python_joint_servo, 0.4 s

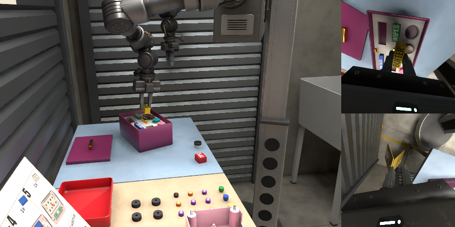R joints 94 40 -113 114 -70 -5 -75, 461 -281 257, 0 0 -100, -84 54 0, 19. L joints 80 21 -118 110 -66 -24 -51, 427 177 146, 9 5 -99, -74 -66 -10, 24. Torso joints 927. Base. Camera -83 1327 553, 30 -89 -33, -95 -32 -2
right.servo_j([1.648, 0.703, -1.971, 1.990, -1.226, -0.088, -1.309])
right.gripper.move(0.019)
left.servo_j([1.401, 0.367, -2.057, 1.919, -1.149, -0.423, -0.888])
left.gripper.move(0.024)
torso.move(0.927)
base.move(0.000, 0.000, 0.000)

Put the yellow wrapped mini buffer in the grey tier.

right.servo_j([1.648, 0.704, -1.971, 1.991, -1.226, -0.088, -1.309])
left.servo_j([1.372, 0.381, -2.043, 1.668, -1.067, -0.377, -1.041])
left.gripper.move(0.021)
